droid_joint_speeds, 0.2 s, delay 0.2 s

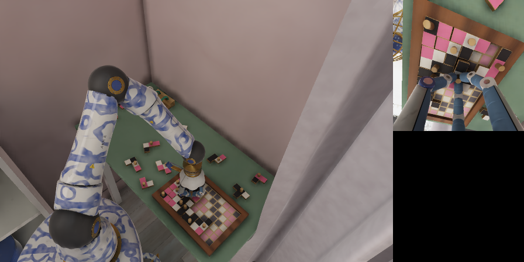R joints 13 49 -46 124 64 37 -47, 284 -295 806, -1 0 -100, 50 -87 -1, 7, tips 0 -12 146, 10 5 146, -10 6 146. Torso joints 544. Base. Camera -230 -248 1784, 64 -7 -77, -7 -100 3

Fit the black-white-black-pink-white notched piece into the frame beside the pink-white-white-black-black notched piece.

[0.04, 0.01, 0.07, 0.02, 0.08, -0.06, -0.10, 1.00, 0.000, 0.000, 0.000, 0.000, 0.000, 0.000, 0.000, 0.000, 0.000, 0.000, 0.000, 0.000, 0.00]
